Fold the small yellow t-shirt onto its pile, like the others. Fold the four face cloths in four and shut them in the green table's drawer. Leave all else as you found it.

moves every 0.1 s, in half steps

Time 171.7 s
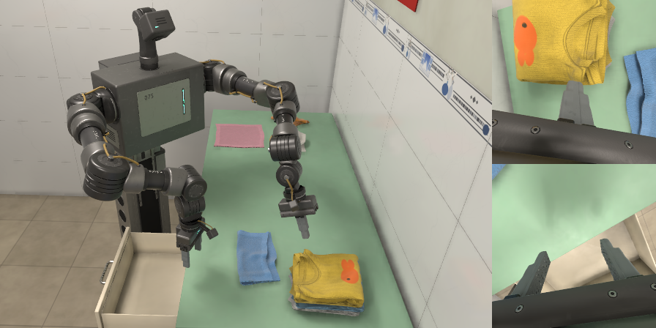C532 R465748501500600500465500406072e416654476 L555727504530591470412538529000e536644583

L524520492499494501500
L549542483497490503500
L564560478496488504500
L563560477496490504500
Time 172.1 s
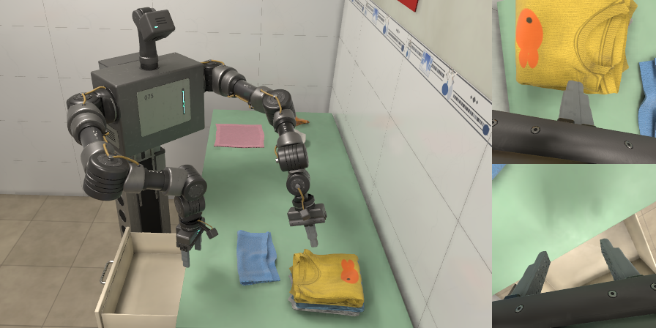C532 R465748501500600500465500406072e416654476 L564734501529591470410537523000e533651580

L538550486
L510540495
L492532500
L487532502499498499500
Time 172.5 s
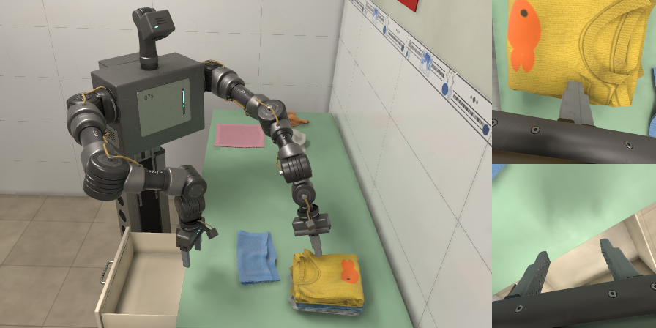C532 R465748501500600500465500406072e416654476 L566742500529591470409536521000e529659577

L483524503
L476514502
L473504502
L472502504
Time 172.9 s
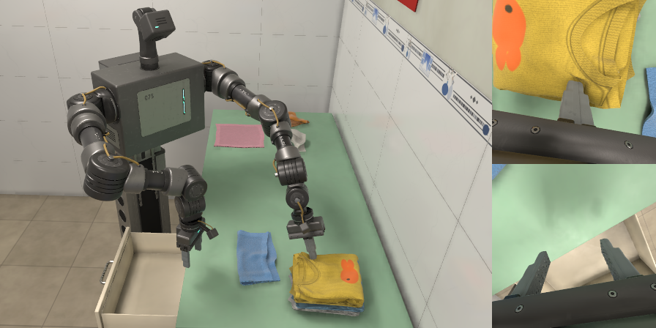C532 R465748501500600500465500406072e416654476 L562745500530591470409537520000e529660578

L472502504
L472502504
L473504502
L475504504
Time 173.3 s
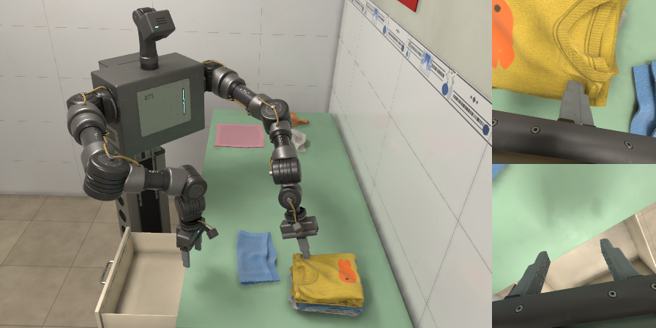C532 R465748501500600500465500406072e416654476 L557746501530591470409537520000e531659579

L476504502
L476502502
L476502502
L477502503
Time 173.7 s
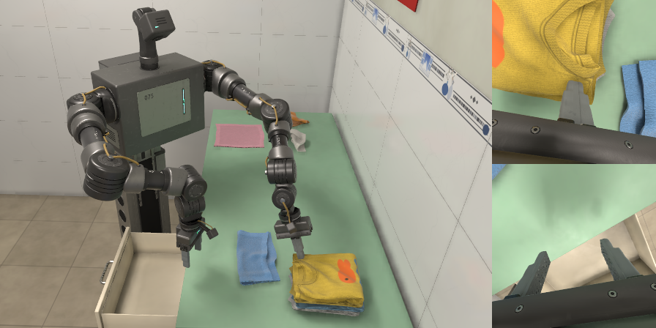C532 R465748501500600500465500406072e416654476 L552746501530591470409537520000e531659579

L477504503
L477502503
L477490503
L480476503
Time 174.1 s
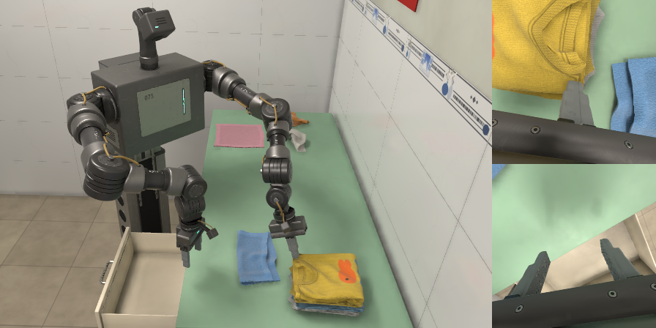C532 R465748501500600500465500406072e416654476 L548746502530591470409537520000e531658579

L482468505
L486464509500502500500
L496450524504506501500
L508434541507510501500
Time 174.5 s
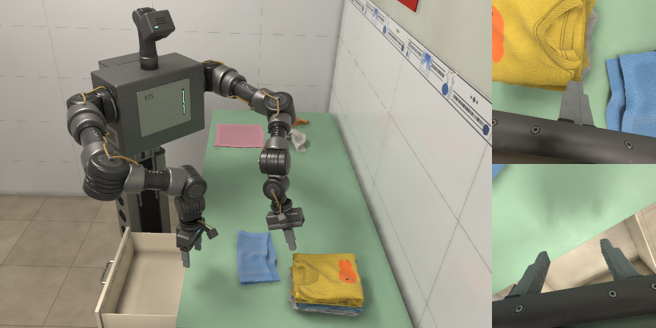C532 R465748501500600500465500406072e416654476 L546737505529591470410536523000e534653581

L517420552510510501500
L516424550509510503500
L511448535507508501500
hold
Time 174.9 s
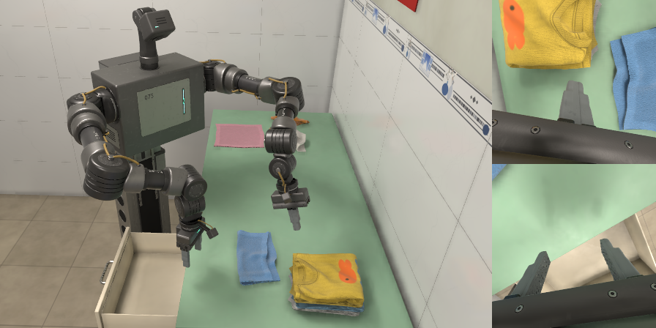C532 R465748501500600500465500406072e416654476 L549725513527592473411534530000e541642588

hold
hold
hold
hold
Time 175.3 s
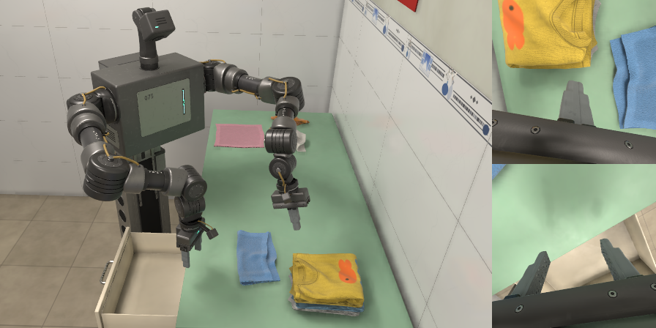C532 R465748501500600500465500406072e416654476 L549725513527593473411534530000e541642588

hold
L500498500
L499498499
hold
L499498501
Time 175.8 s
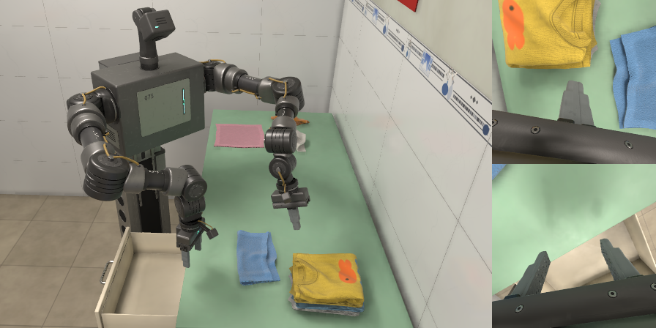C532 R465748501500600500465500406072e416654476 L548725513527593473411534530000e541642588

hold
hold
B500500505
B500500519
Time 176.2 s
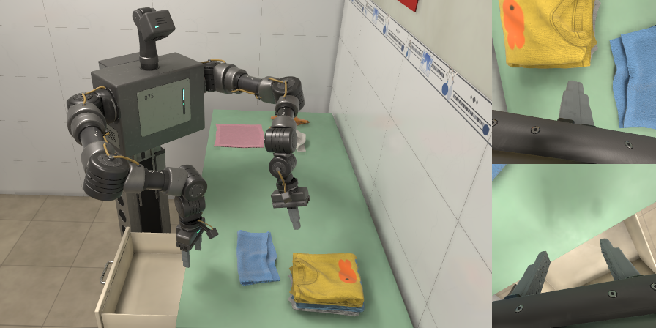C532 R465748501500600500466500406072e416654476 L549725513527593473411534530000e541642588

L501500501 B500500538
R504498504 L504500504 B500500552
B500500553
B500500543
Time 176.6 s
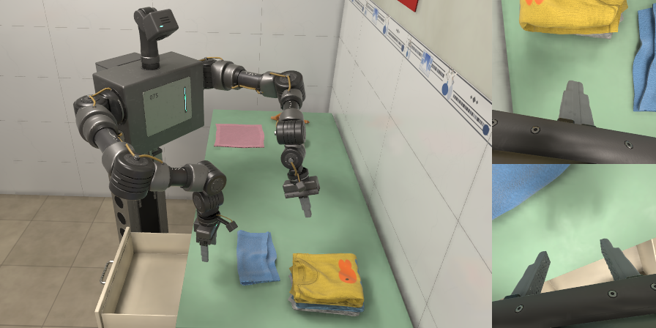C532 R480748509500600500478500403072e434654478 L561725532530593477408534518000e544642605

B500500525
L494498495500500500500
R494502495 L494498492
hold
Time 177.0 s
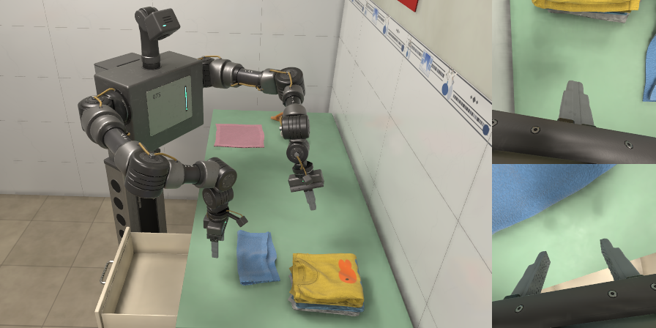C532 R484748512500600500482500402072e441654479 L565725538531593478407534514000e544642611

R500500500
hold
hold
hold
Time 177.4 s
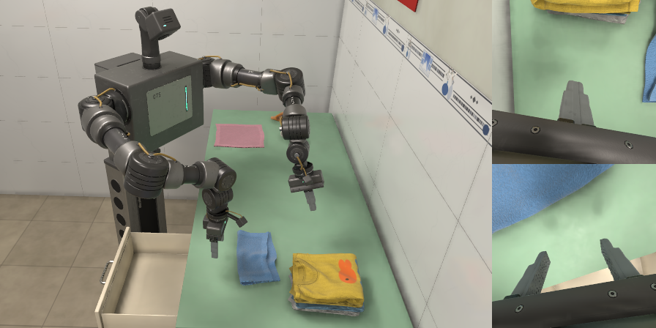C532 R484748512500600500482500402072e440654479 L565725538531593478407534514000e544642611

R502500499 L496500505500500500510
R514502505500498500500 L481506539504500505507
R527504510500496500500 L467510577507500510509
R537504512500494500500 L457514602510500513500
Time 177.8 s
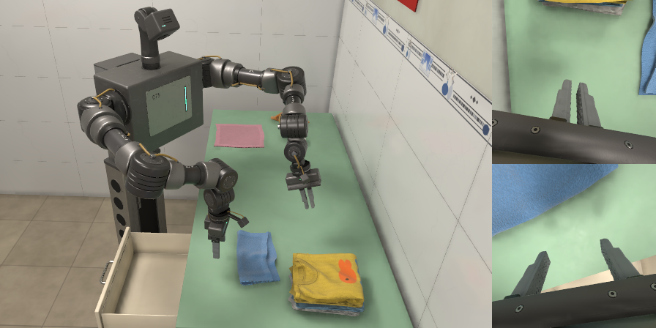C532 R486748512500600500483500401072e442654480 L562726544528594480406531515009e547642615

R540504513500494500500 L453514610511500514504
R538504511500494500500 L450516607511500514500
R537506510500494500503 L451516604511500514504e526492568
R536506508500494500500 L450516604511500514500e523492568
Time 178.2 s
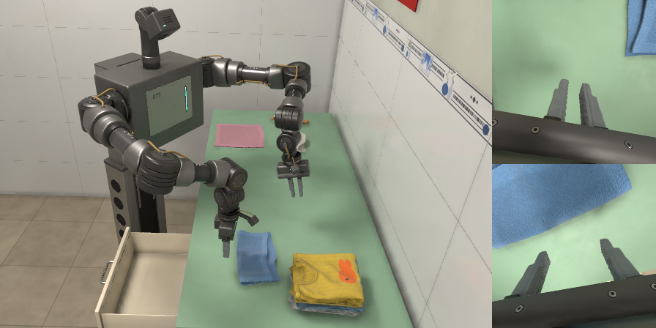C532 R494749514500600500487500401072e448655484 L553729564520597486404522517017e553641629

R537506510500494500500 L452516606511500514504e519484566
R538506511500494500500 L450516610512498516500e517492562
R538506511500494500500 L450516607512498516504e516498565
R538504511500494500500 L450516607512500516500e515506566
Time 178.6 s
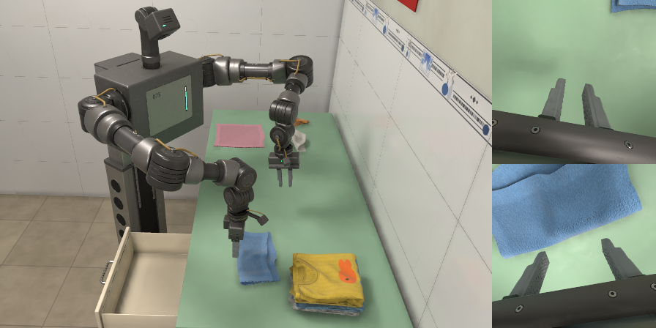C532 R501750516500600500491500400075e453655490 L544731584511599492402512517025e556640641

R537506510499494498500 L450518607511500514505e514508572
R537504510499494498500 L450514607511500514500e511508572
R534504509500494500500 L454514602510500513500e509512568
R525502506 L469508568507500510500e504504542
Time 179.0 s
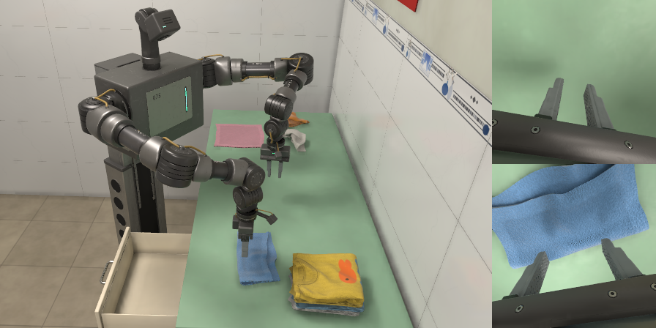C532 R508751518500600500495500400075e458656495 L535734604502600498402503518030e558642654

Le503504520
hold
hold
R499498498 L499500498
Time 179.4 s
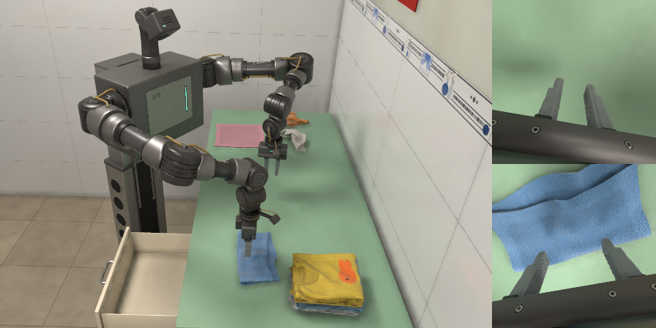C532 R510752518500600500496500400075e460657497 L533735608500600500402500518030e558642657

hold
hold
R500498503
hold
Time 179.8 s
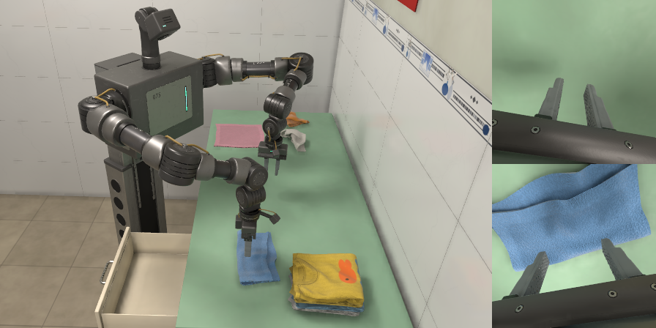C532 R510751518500600500496500400075e459656496 L533735608500600500402500518030e558642656

R500498500
hold
hold
R507510502500496500500
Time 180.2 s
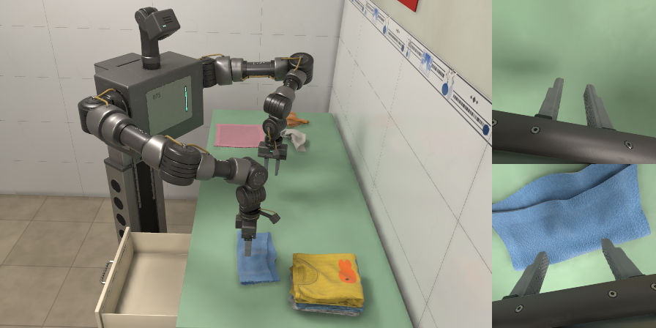C532 R510751518500600500496500400075e459656496 L533735608500600500402500518030e558642656

R516522505500492500500 L500500500
R520530507500490500500
R522530506500490500500
R522528506500488500500
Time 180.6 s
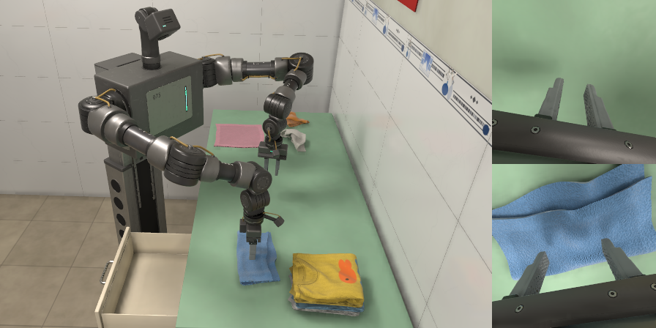C532 R514756520499600500502500400075e462659501 L533735608500600500402500518030e558642656

R520528507499490498500
R514524505499492498500
R506518501
R501514502
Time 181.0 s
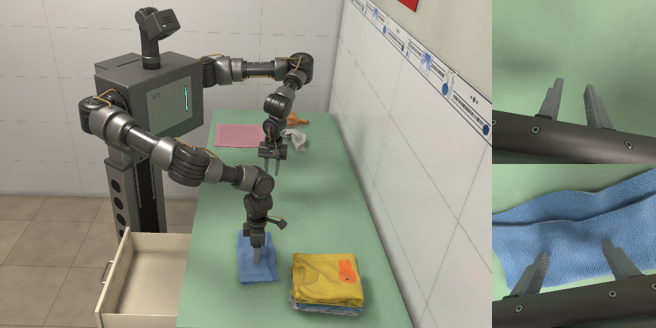C532 R516761520500600500507500400075e465662504 L533735608500600500402500518030e558642656

R500516500
R498516501
R500514500
R500508500
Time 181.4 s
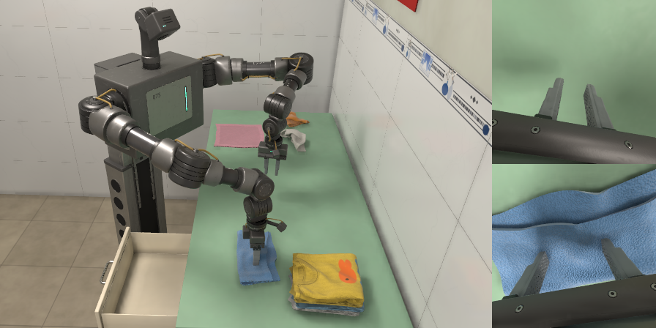C532 R516763520500600500507500400075e465664505 L533735608500600500402500518030e558642656

hold
hold
R500504500500500500493
hold
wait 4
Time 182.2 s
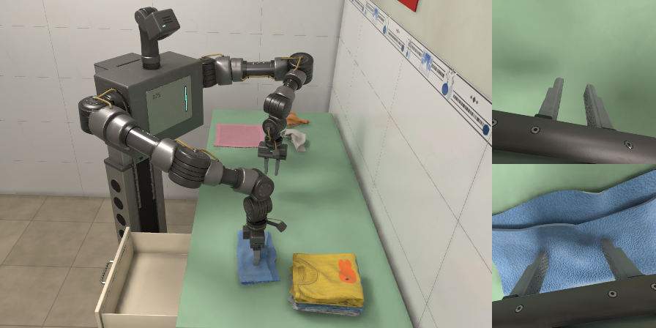C532 R516763521500600500507500400072e465664505 L533735608500600500402500518030e558642656

hold
R499504498501500502497
hold
hold
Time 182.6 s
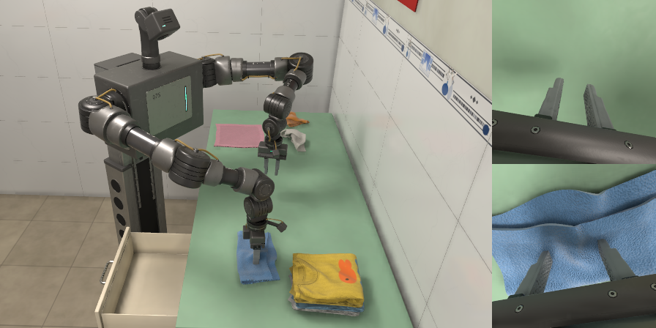C532 R516763521500600500507500400066e465665505 L533735608500600500402500518030e558642657

hold
R499504498500500500494
hold
R499504498500500500497
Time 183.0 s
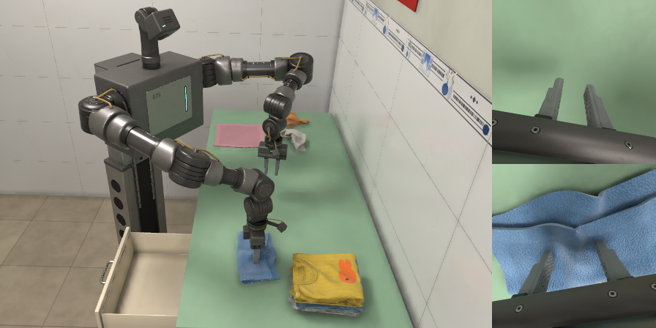C532 R516763520500600500507500400060e465665505 L533735608500600500402500518030e558642657

hold
R497504500500500500494
hold
R498504501500500500497
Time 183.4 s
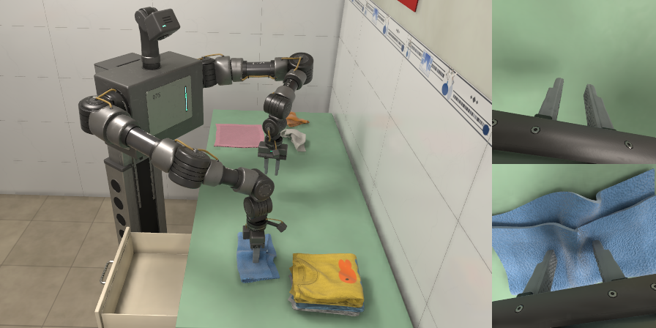C532 R516763520500600500507500400051e465664505 L533735608500600500402500518030e558642657

hold
R500504500500500500494
hold
R499504498500500500497
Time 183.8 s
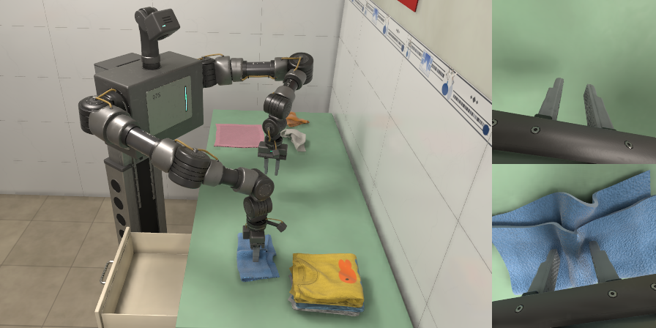C532 R516763521500600500507500400043e465665505 L533735608500600500402500518030e558642656

hold
R499504498500502500494
hold
R499504498501500502497
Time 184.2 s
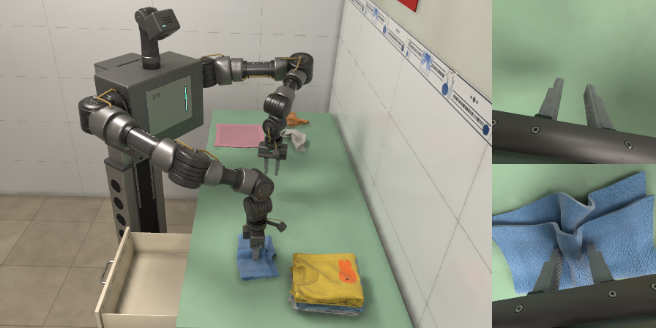C532 R516763521500600500506500400035e465665505 L533735608500600500402500518030e558642656

hold
hold
hold
R497504500500500500494
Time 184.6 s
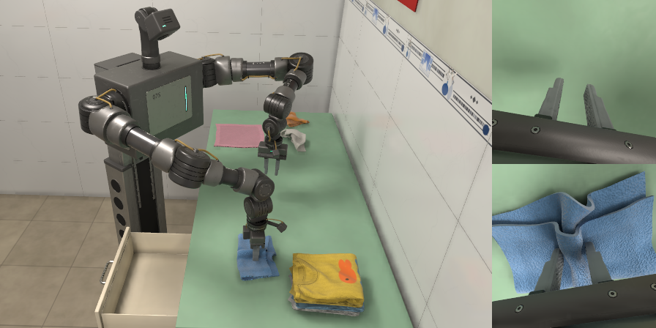C532 R516763521500600500506500400032e465665505 L533735608500600500402500518030e558642657

hold
R499504498500500500497
hold
R499504498500500500493
